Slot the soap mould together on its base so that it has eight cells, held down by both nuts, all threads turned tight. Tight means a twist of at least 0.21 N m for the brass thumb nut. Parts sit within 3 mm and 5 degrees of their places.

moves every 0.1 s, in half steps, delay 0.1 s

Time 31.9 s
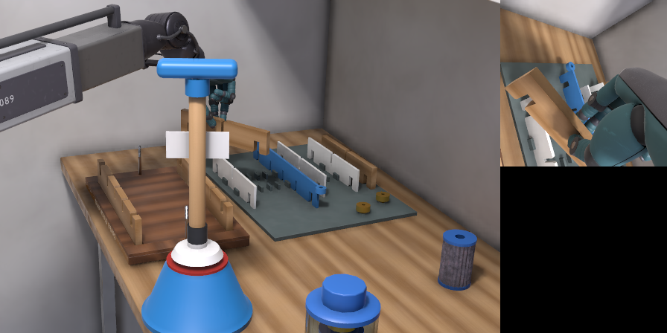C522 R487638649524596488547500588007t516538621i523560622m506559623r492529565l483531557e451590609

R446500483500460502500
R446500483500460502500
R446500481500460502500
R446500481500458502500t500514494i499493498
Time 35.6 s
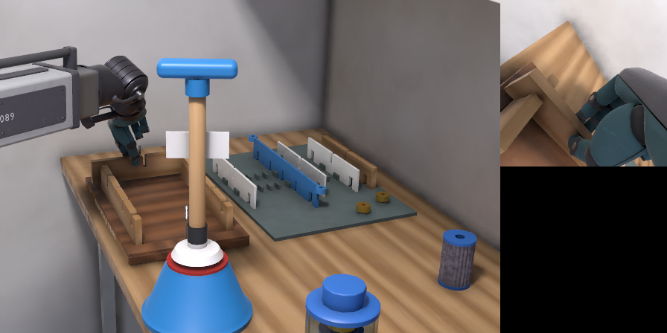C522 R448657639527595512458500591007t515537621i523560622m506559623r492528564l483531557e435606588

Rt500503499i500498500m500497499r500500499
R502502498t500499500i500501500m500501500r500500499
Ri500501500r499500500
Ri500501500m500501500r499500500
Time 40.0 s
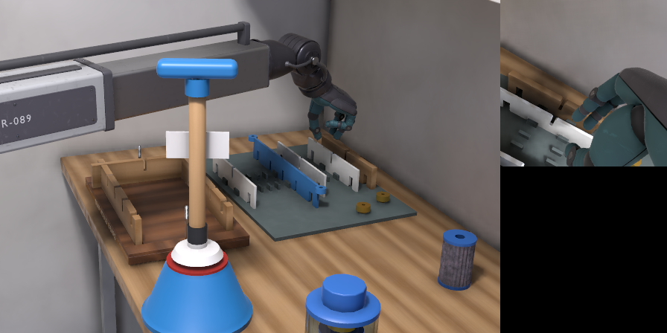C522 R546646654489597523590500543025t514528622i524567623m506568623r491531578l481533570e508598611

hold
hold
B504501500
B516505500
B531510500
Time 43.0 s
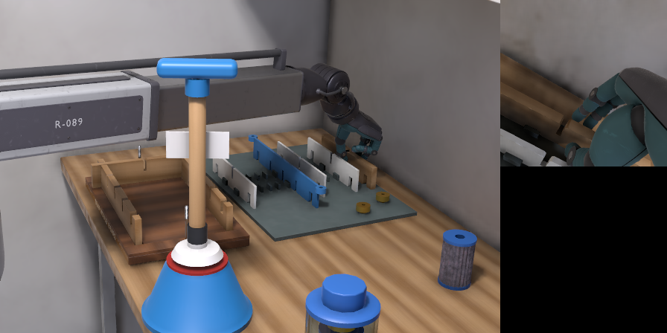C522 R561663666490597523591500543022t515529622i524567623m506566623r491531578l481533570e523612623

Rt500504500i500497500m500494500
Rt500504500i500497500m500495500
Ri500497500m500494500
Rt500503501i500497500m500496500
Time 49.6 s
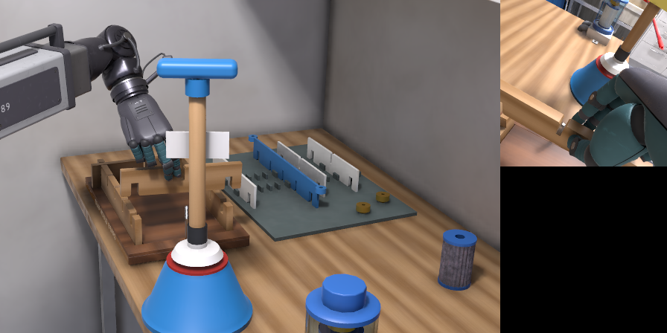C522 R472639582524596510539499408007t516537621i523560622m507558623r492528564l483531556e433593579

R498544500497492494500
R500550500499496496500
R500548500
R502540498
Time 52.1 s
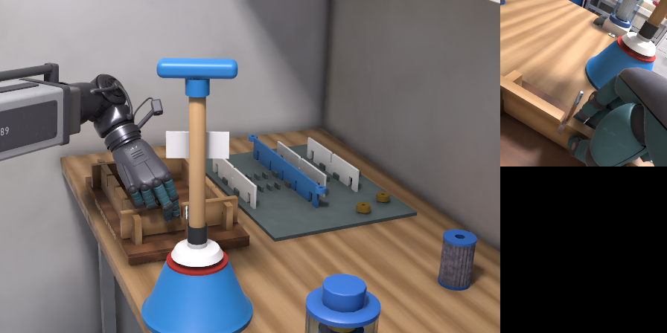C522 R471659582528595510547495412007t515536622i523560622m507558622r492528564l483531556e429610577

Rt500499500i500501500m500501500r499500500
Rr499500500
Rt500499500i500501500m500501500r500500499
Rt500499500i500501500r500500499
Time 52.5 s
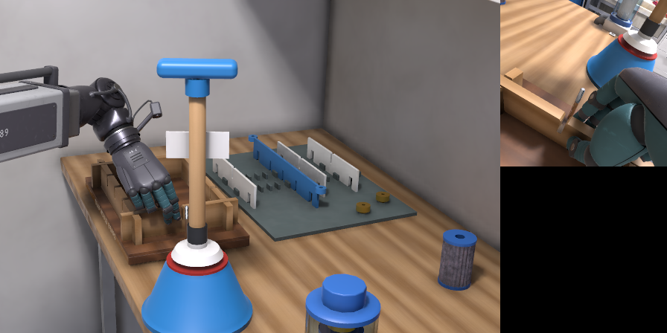C522 R471660582529595510547495412010t515535622i523561622m507559623r491528564l483531556e428611577

Rt500497500i500503500m500503500
Rt500496500i500504500m500504500
Rt500496500i500503500m500504500r500500501l500500502
Rt500497500i500503501m500504500r500500505l500500506
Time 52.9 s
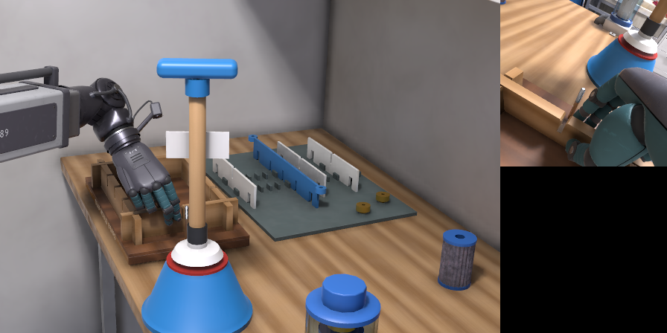C522 R471660582529595510547495412017t515532622i523565622m507563623r492528564l483531556e428611577

R502496498r500502509l500499507
R502480498l500501507
R504462501500498502500i500499500r500501504l500501504
R510444515495488503500r499501505l500502507
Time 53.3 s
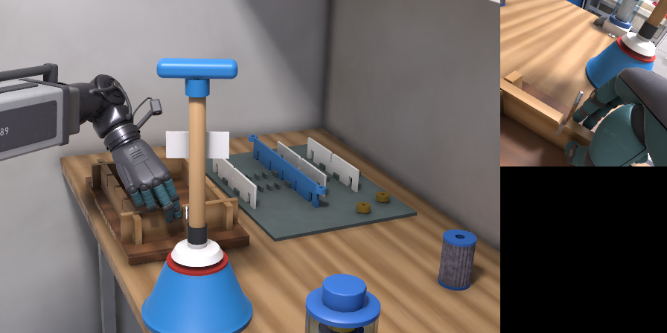C522 R471656582529595510548495412022t515530622i523567623m507566623r492530573l482531564e428608577

R516440532492478503500r500501503
R522454549489470505500r500501503
R526474560487466506500t500501500i500498500m499498500r500501501l500501503
R526488564485464506500t500505499l500501501
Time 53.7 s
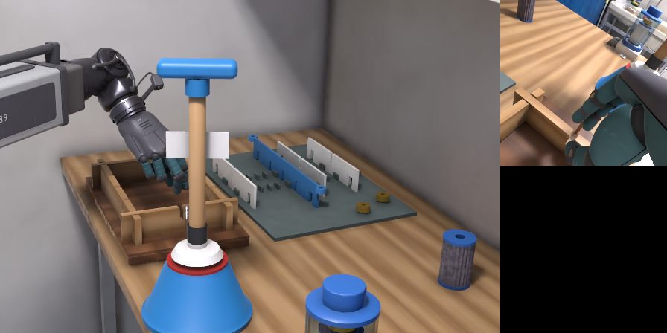C522 R474647590524597509562492422021t515530622i523566623m507566623r492531577l482532569e429601581

R524492560485464504500t500501500m500499500l500501501
R525496556487464504500
R525498554487462506500l500500501
R523500554487462506500
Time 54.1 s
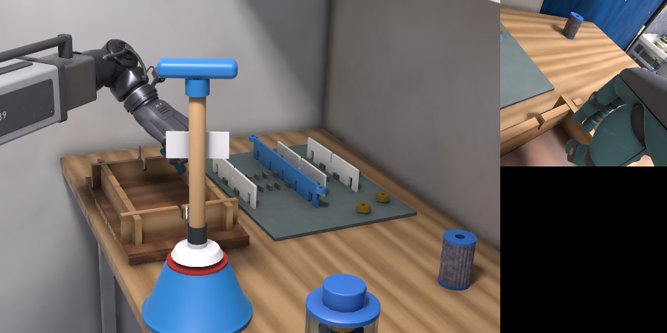C522 R479646603518598503582487444018t515531622i523564623m507565623r491532578l482532570e434600592

R521500551487464506500
R521500551487464506500
R521500551487464506500
R521500551487464506500
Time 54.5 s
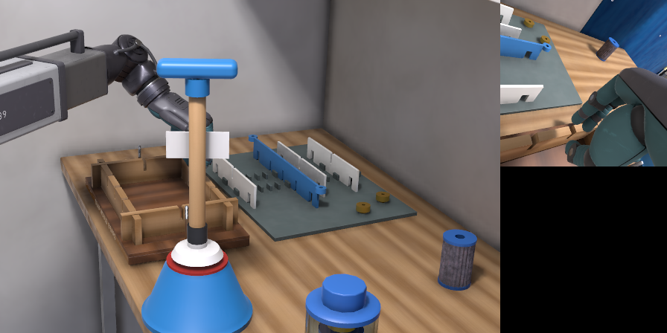C522 R482646613513599497593486466019t515531622i523564623m507565623r491532578l482532570e436599597

R522500549487464506500
R522500549487462504500
R521500551487464504500
R521500553487464506500
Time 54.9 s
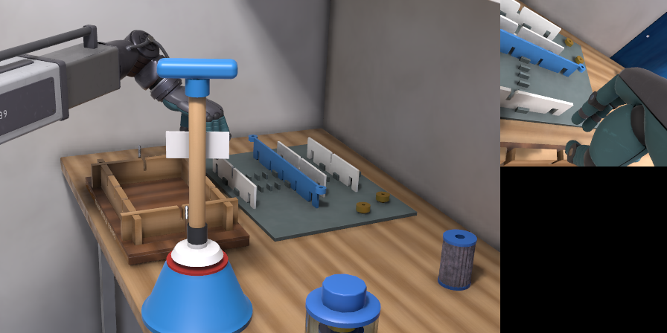C522 R487646625511599490599489496019t515531622i523564623m507565623r491532578l482532570e442599605

R521502555487464506500
R522504558487464506500
R522508560487464506500
R524518562487464506500
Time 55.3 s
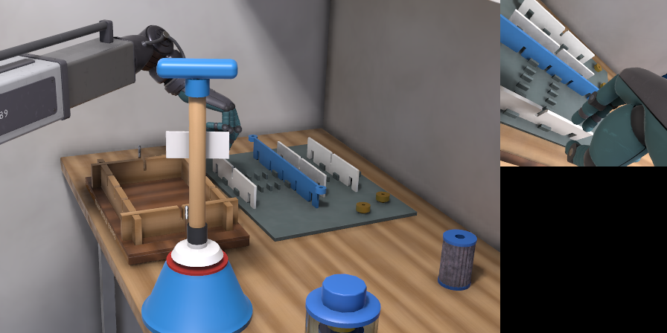C522 R491647635510598483598494520019t515531622i523564623m507565623r491532578l482532570e446598611

R522526558487466504500
R516532543491474505500
R509534523495482503500
R505522509498490502500
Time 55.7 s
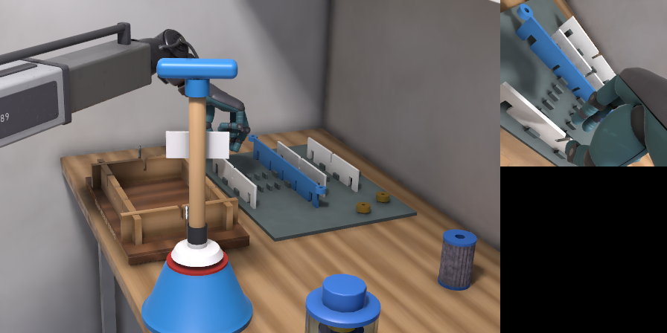C522 R494653646511597477591500542019t515531622i523564623m507565623r491532578l482532570e453602621

hold
hold
hold
R506506499
R510516497
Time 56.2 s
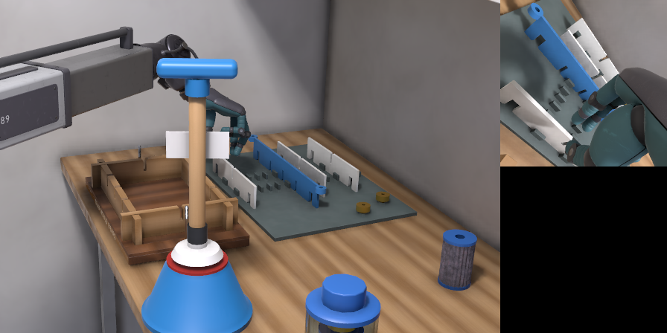C522 R494654646511597476590500543019t515531622i523564623m507565623r491532578l482532570e453603621

R510528497
R506536499
R504532499
R502522498
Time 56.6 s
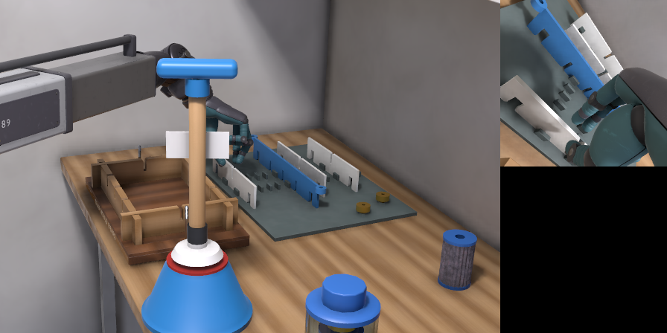C522 R496659646511597476590500543019t515531622i523564623m507565623r491532578l482532570e454608621

R502512498
hold
hold
Rt500502500i500498500m500498500
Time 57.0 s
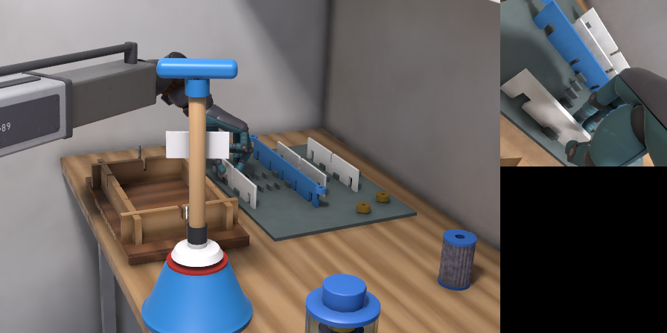C522 R496663646511597477590500543019t515531622i523564623m507565623r491532578l482532570e454610621

Rt500505500i500495499m500495500
Rt500505500
Rt500505500i500496499m500495500
Rt500504500i500499500m500495500
Rt500504500m500495500
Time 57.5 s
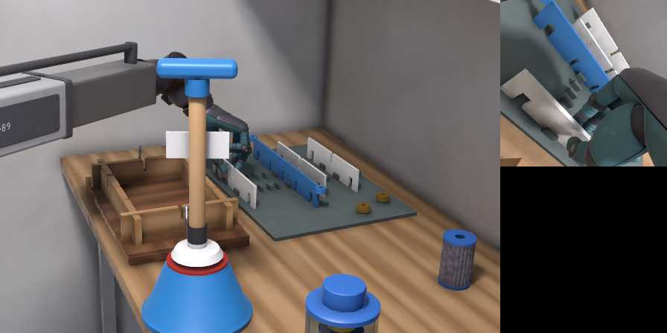C522 R496663646511597477590500543008t515536622i523559622m507559623r491532578l482532570e454610621

Rt500504500m500495500
Ri500498500
Rt500500499i500496499m500500499
hold
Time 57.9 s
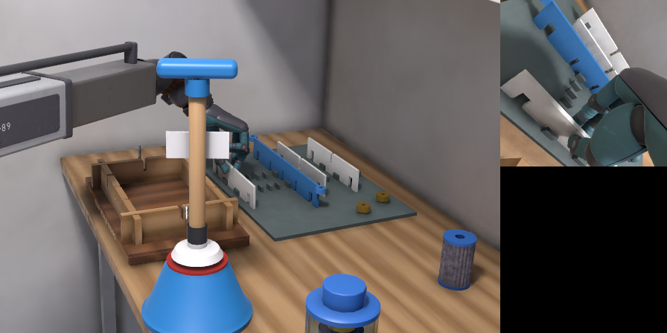C522 R496662646511597477590500543004t515538623i523558622m507556624r491532578l482532570e454610621

Ri500496499
Rt500501500i500502501
Rt501508498i500499500m499496499r500499498l501500499
Rt501513495i499497499m499494498r500499496l501499496
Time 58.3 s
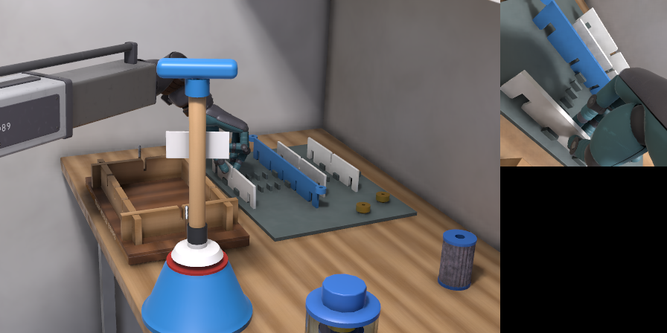C522 R496663646511597477590500543004t515537622i524556621m507556622r491532578l482532570e454610621

R502496500t502515494i499494498m499492497l502499496
R502480498i499494498r500499496l502499496
R500458498t501513495i499493498m499491496r500499496l502500496
R500432498502496500500i499494498r500499496l501499496
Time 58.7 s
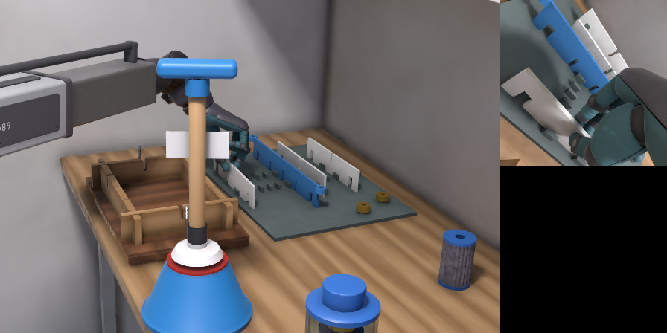C522 R496660646511597477590500543001t515540621i524556621m506555623r492530574l483531566e454607621

R496418497500488500500r500499496l501499496
R485426490500476500500m500493496r500499496l501499496
R474442484500466500500
R466462479500462500500r500499496l500500498
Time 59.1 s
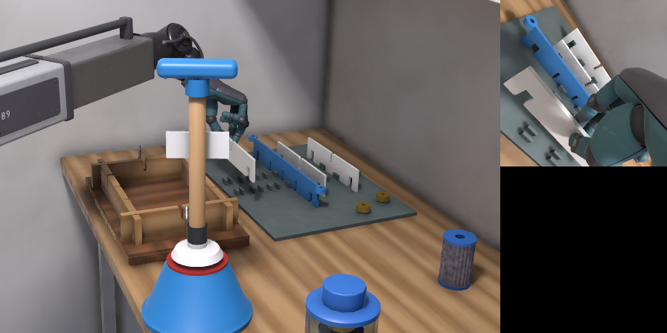C522 R495646646513597478586500551000t515540622i524556621m506555622r492529570l484530561e453597617

R463474477500460500500
R463484477500460500500r500500496l500501499
R463488477500460502500
R463494477500460502500
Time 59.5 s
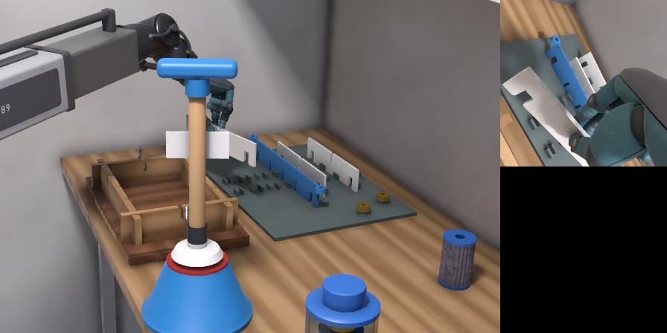C522 R486640641520597483566500575000t515540622i524556621m506555622r492529567l483530558e447591603

R463496477500460502500r500500496l500500499
R464496479500460500500
R464498479500460500500
R465500477500460502500
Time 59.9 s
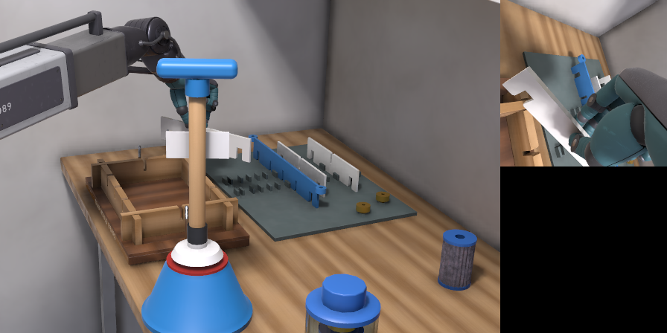C522 R479639638523597488545500589000t515540622i524556621m506555622r492529565l483531557e445591595

R465500477500460502500
R466500479500460502500
R465500477500460502500
R465500477500460502500
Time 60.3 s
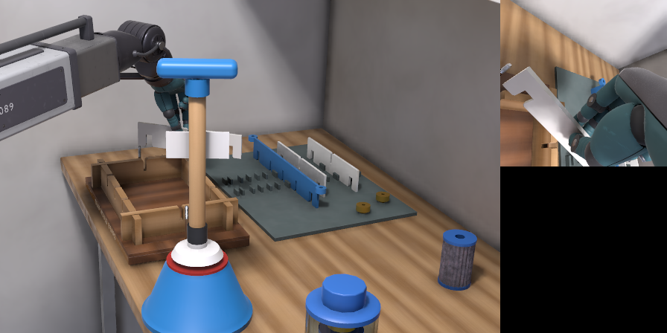C522 R471639634526597496517500598000t515540622i524556621m506555622r492529564l483531556e443591587

R463502477500460502500
R461504477500460502500
R459506474500460500500
R457510472500462500500
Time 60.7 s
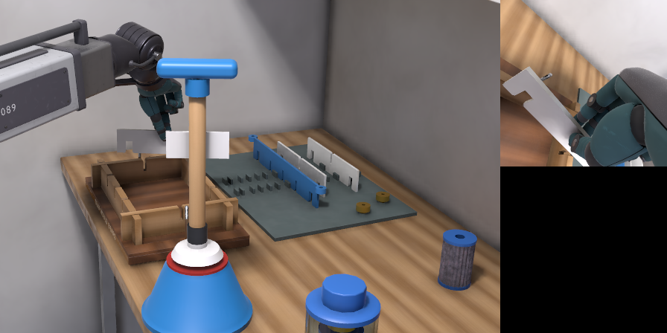C522 R463639630525597503488500599000t515540622i524556621m506555622r492529564l483531556e443591580

R459516474500464502500
R472522482500474502500
R485526490498482502500
R495516495
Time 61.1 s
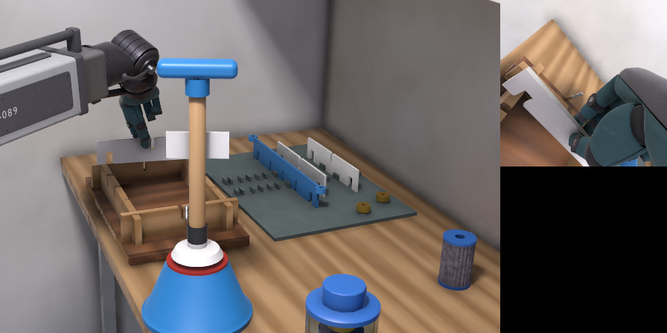C522 R454643625524597510463500593000t515540622i524556621m506555622r492529564l483531556e441595575

R500506498
hold
hold
R504502499500498500500
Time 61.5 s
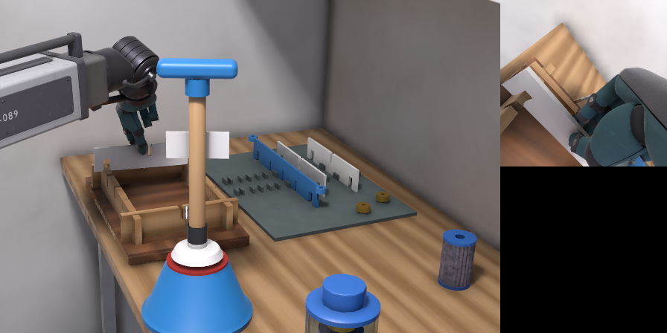C522 R454645625524597510461500592000t515540622i524556621m506555622r492529564l483531556e441595575

R506504499500496498500
R508504499501494496500
R508506499499494496500
R506510499
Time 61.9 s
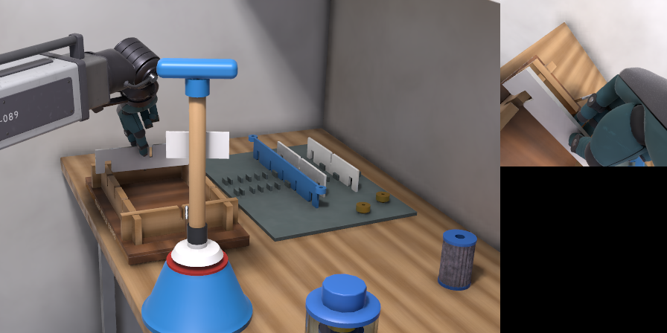C522 R454645625525596510459501591000t515540622i524556621m506555622r492529564l483531556e442596575

R504518501
R502526500
R502532498
R502530498
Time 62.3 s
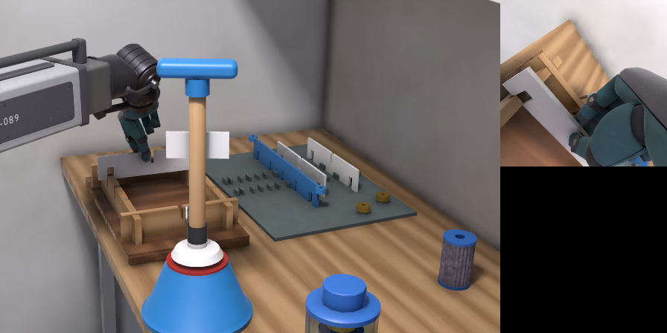C522 R455650625526596510457502590000t515540622i524556621m506555622r492529564l483531556e442600575

R502522498
R502512498
hold
Rt500513495m499492497
